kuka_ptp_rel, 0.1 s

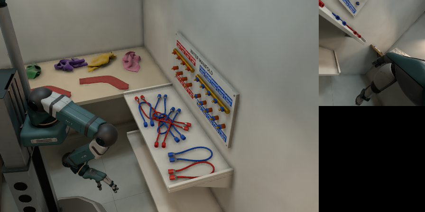R joints 33 97 133 -115 2, 307 -140 737, 41 -24 -88, 72 -51 47, 96, tips 15 -12 123, 21 106 124, 4 106 125. Torso joints 718. Base. Camera 447 -1247 2046, 9 80 -59, 99 -11 0

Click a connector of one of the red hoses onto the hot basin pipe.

SET_base({forward 0.0, left 0.0, turn_left 3.14})
